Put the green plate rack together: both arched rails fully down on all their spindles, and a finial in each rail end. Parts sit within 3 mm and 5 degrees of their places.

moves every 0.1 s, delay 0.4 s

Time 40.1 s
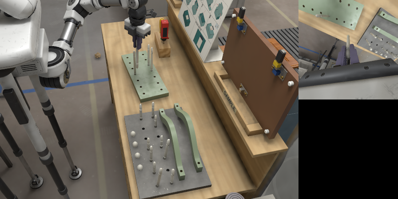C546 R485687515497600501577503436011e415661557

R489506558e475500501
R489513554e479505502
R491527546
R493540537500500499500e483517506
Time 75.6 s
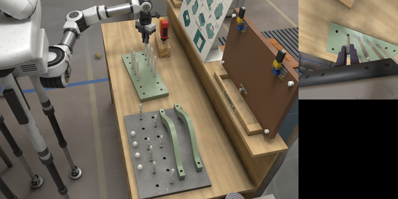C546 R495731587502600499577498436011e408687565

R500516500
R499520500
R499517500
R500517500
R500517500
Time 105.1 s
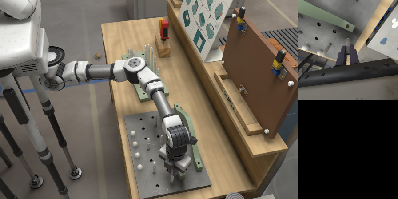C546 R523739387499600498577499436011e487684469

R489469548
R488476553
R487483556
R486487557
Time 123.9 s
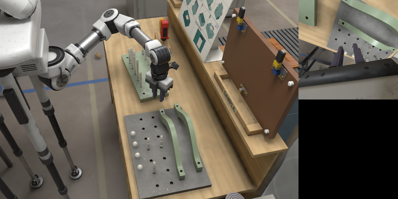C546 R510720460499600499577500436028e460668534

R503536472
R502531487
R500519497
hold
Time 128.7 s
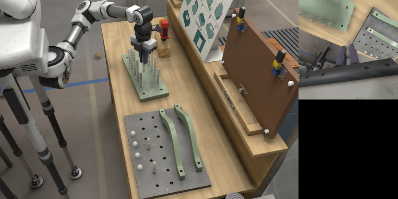C546 R492700505500600498577499436011e426669557

R484498555e467502503
R484500555e470503502
R484503556e470495498
R483504555
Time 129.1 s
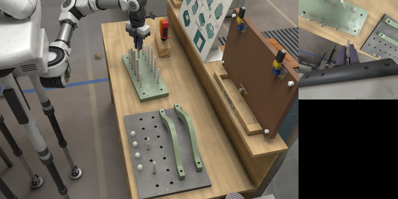C546 R486697527501600499577499436011e408667560

R484508554
R485513553
R485519552e484507501
R485523550e484500498
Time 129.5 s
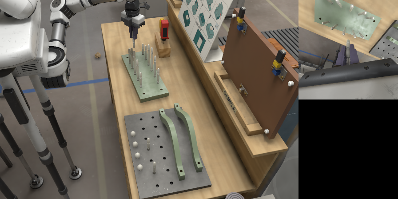C546 R479698550501600499577499436011e395666561

R485529547e486506500
R487536542
R490544535
R492549528
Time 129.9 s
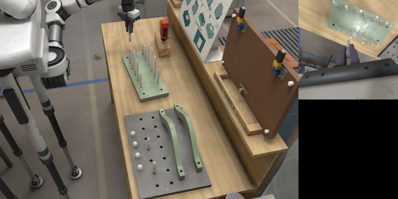C546 R473703571501600499577498436011e388670561

R494552519
R496552513
R498545506
R499534503
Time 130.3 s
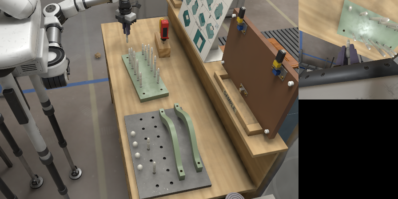C546 R468718587501600499577498436011e383676562

R500519500
R500507500500501500500
hold
hold
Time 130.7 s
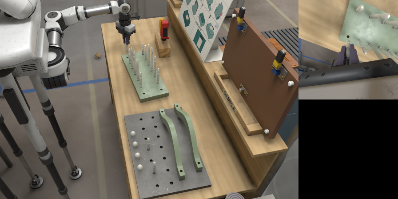C546 R466738592501600499577498437011e381686564

hold
R500508500
R500515500
R500519499
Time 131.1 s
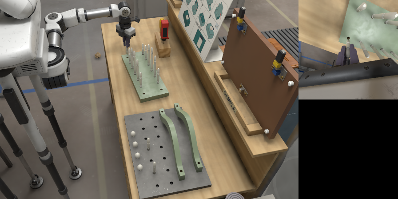C546 R466741592502600499577498436011e381688564

R500517500
R500517500
R500517500
R500517500
R500518500
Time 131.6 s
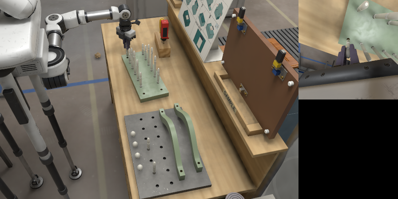C546 R466746592502600499577498436011e381691564

R500513500
hold
R500504500
R500501500
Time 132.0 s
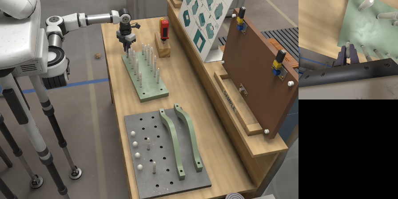C546 R466751592502600500577498436011e381694565

R500500500
hold
hold
R500500500500500500517
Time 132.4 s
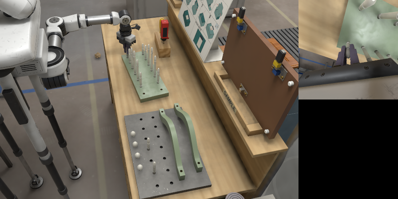C546 R466753592502600500577498436011e381694565

hold
hold
hold
hold
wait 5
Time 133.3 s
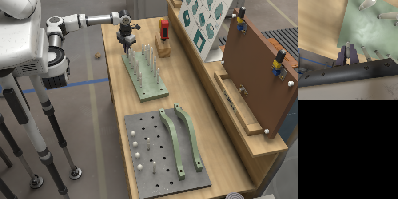C546 R466753592502600500577498436015e381694565

R500487500
R500473500
R500457499
R501449496500499500500
R503445489
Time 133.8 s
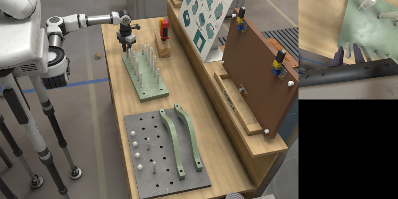C546 R466753592502600499577498436028e381694565

R505448479
R507456466
R508465457
R510475450
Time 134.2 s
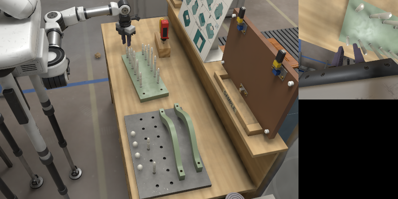C546 R467735591502600500577498437028e381686564

R511483447
R511489445
R511493444
R511497443
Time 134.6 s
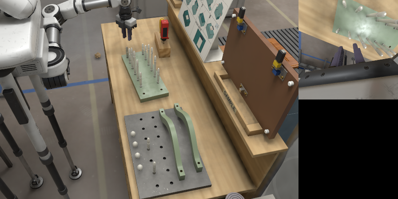C546 R470717574501600500577499436028e382675562

R512500443
R512502443e519490499
R512504443e523488498
R511506443e526488497
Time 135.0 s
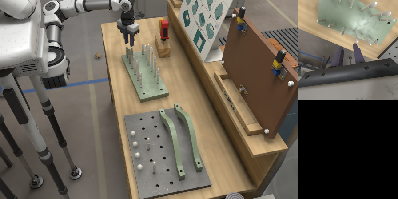C546 R474714554501600500577499436028e385672561

R511507443e529490497
R511508443e536500499
R511509443e542508500
R511511444e544506497
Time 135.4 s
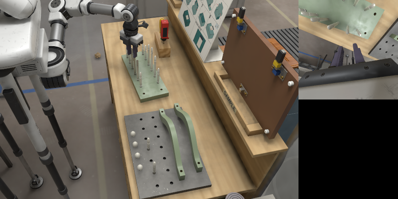C546 R479716529501600500577499436028e396666561

R511511444e546501492
R511511444e550508491
R511511443e553509487
R511512444
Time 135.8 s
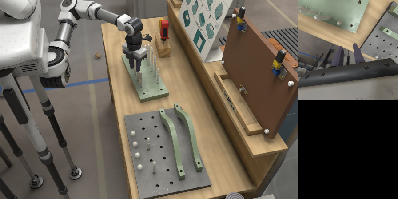C546 R483719506500600500577500437028e412667560

R511511444
R511511444
R511512443e552511471
R511513444e552516468
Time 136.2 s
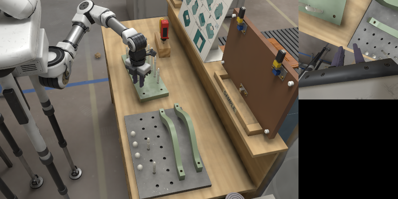C546 R488724483500600500577500437028e433668554

R510513444
R510513444
R510514444
R511516446
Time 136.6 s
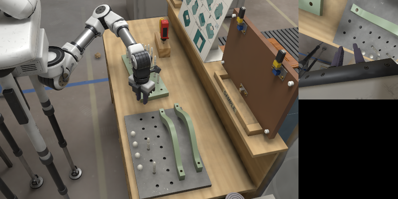C546 R492729461499600499577500437028e454671542

R510517450
R507518462
R504517477
R502511491
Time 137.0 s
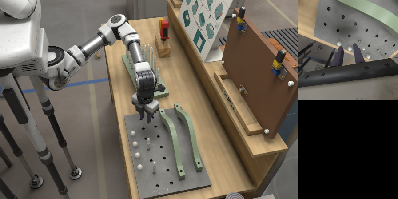C546 R496734441499600500577500437028e466671528

hold
R500500500
hold
hold
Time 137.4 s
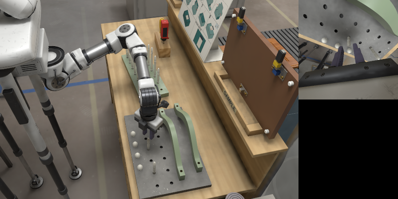C546 R499741427499600499577500437028e477675514

R500507500
R500515500
R499524500500501500500
R499527500
R499524500
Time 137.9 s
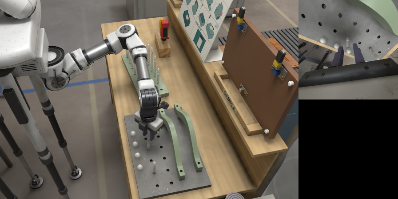C546 R499741427500600499577500437028e477675514

R500518500
R501510500
hold
R500500500
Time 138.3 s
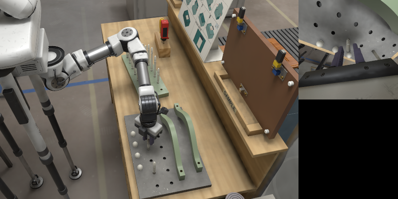C546 R499750427500600499577500436028e478679514

R500499500500500500472
hold
R500500500
hold
hold
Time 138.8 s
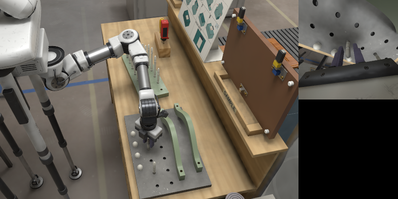C546 R499754427500600499577500436028e478681514

hold
hold
hold
R500489500
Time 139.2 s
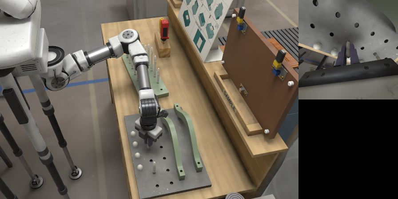C546 R499754427500600499577500436011e478681514

R501478502
R503470512
R505470525
R508475539
R509482548
R510488553
R510491554
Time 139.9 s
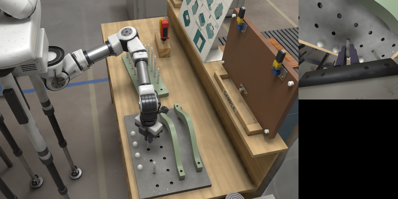C546 R499747429500600499577500436011e477677515

R510493554
R510495554
R511496554
R511498555
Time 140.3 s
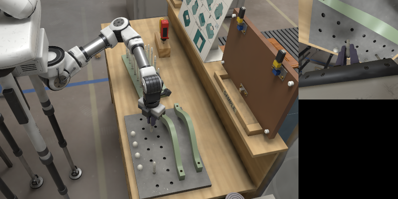C546 R503738447500600499577499436011e467674529

R510499555
R510499555
R510499554
R510500554
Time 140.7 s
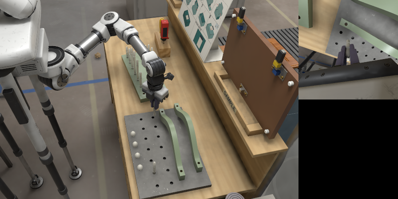C546 R507736468500600499577499436011e455675542

R510501554
R510502554
R510504552
R509507548
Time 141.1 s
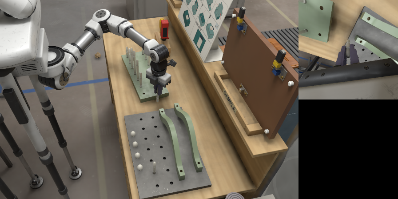C546 R511735493500600498577499436011e441677552

R506511535
R503514520
R501510508
R501504502
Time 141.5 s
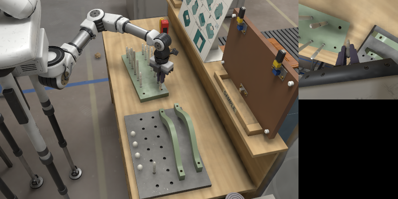C546 R515736512500600498577499436011e436679556

hold
hold
hold
R500508499
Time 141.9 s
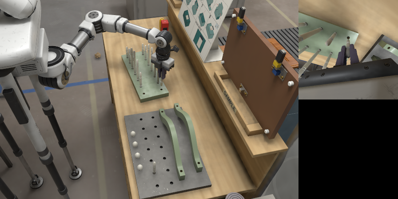C546 R516741522501600499577499436011e433682558

R500516499
R500520499
R500518500
R500517500
R500517500
